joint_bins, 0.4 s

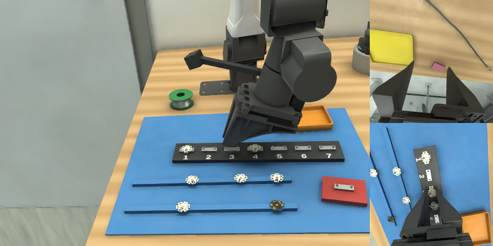R joints 13 6 122 57 108 -75, 320 -335 860, -2 -32 -95, -100 2 1, 19. L joints 1 23 75 80 89 -4, 398 297 948, 3 -1 -100, 8 100 -1, 75. Camera 885 -318 1240, -84 -13 -52, -9 99 -11

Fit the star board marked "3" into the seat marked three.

120 124 131 124 114 118 50 128 128 128 128 128 128 255
